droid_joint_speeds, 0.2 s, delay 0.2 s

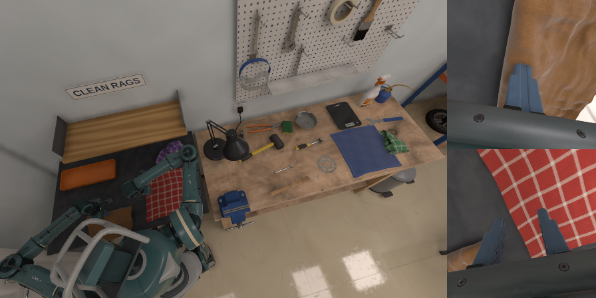R joints 98 33 -91 126 -97 93 -54, 376 -96 131, 25 -7 -97, -55 -83 -8, 40. L joints 95 42 -104 112 89 -79 -40, 417 155 49, 0 1 -100, -94 33 0, 0. Torso joints 424. Base. Camera -163 -303 1218, 41 -23 -88, -55 -83 -4

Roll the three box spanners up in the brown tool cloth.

[0.00, 0.00, 0.00, 0.00, 0.00, 0.00, 0.00, 0.64, -0.01, 0.00, -0.01, 0.00, -0.01, 0.01, 0.00, 1.00, 0.000, 0.000, 0.000, 0.00]
